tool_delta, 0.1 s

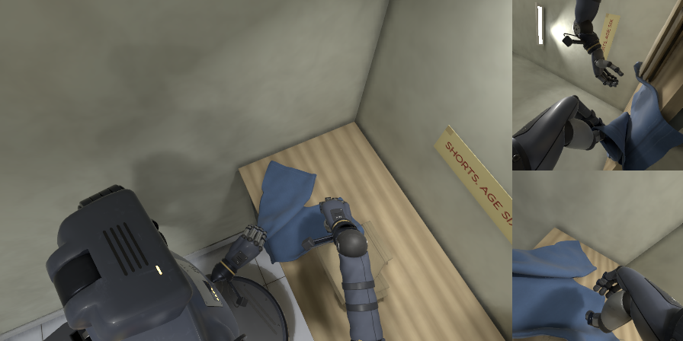R 126 1010 346, -2 99 14, -12 -14 98, 37, tips 15 20 124, 21 73 125, 4 73 125, -12 73 122, -27 76 110. L -75 1046 314, 35 51 78, -66 73 -18, 0, tips 16 -39 125, 21 -52 126, 2 -47 125, -12 -47 122, -27 -49 110. Base. Camera 1916, -8 89 46, 100 9 0

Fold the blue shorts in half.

R501501500500500500501t500500500i500500500m500501500r500500500l500500500 L511495498502504502500t504463481i498523489m503509495r500499500l500500500 B500500521
